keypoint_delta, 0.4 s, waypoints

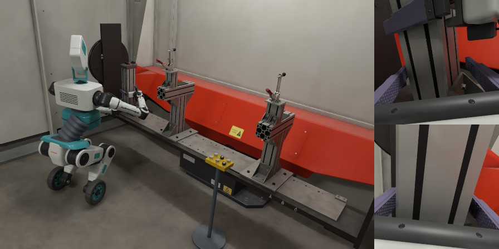R -510 823 2574, -60 1 80, 80 0 60, 128. L -493 916 2519, 26 -7 96, 97 0 -26, 128. Base. Camera 1043, 3 41 91, 100 -7 0

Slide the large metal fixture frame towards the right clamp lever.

R529500511510497522525496501 L518498495514500483521500505 B500500500
